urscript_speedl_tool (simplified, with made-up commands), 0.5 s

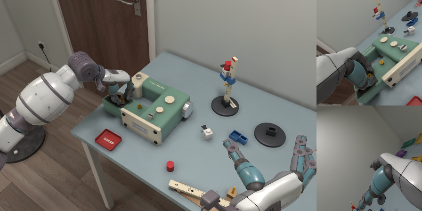R 209 481 338, 12 15 98, 99 -13 -10, 119, tips 21 -14 152, 30 130 154, 6 130 155. L -169 821 828, 3 100 1, -75 3 -66, 22, tips 21 -37 153, 34 -79 155, 9 -79 155. Base. Camera 931, -2 72 69, 100 2 0

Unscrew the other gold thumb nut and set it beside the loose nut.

right: speedl(in_tool([0.000, 0.000, 0.000, 0.00, 0.00, 0.00]), a=5)
right: rq_move(0)
right: set_thumb([0.000, 0.000, 0.000])
right: set_index([0.000, 0.000, 0.000])
right: set_middle([0.000, 0.000, 0.000])
left: speedl(in_tool([-0.005, 0.002, 0.000, 0.00, 0.00, 0.07]), a=5)
left: rq_move(208)
left: set_thumb([0.000, 0.000, 0.000])
left: set_index([0.000, 0.000, 0.000])
left: set_middle([0.000, 0.000, 0.000])
set_base([0.000, 0.000, -0.002])
